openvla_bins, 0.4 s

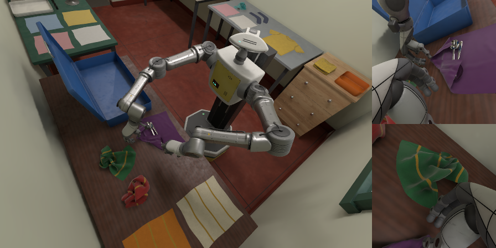R -311 87 1032, 9 39 92, -81 56 -16, 26, tips 15 30 134, 26 72 135, 7 72 135, -10 43 72. L -74 157 941, -14 53 84, 89 45 -13, 59, tips 12 -13 134, 26 -88 135, 7 -89 135, -11 -43 71. Base. Camera 1776, 14 -53 -84

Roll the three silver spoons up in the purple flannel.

130 103 112 122 117 128 64 128 128 128 128 128 128 128 128 128 128 128 128 128 128 128 128 128 128 146 128 128 128 128 128 128 128 128 128 128 128 128 128 128 128
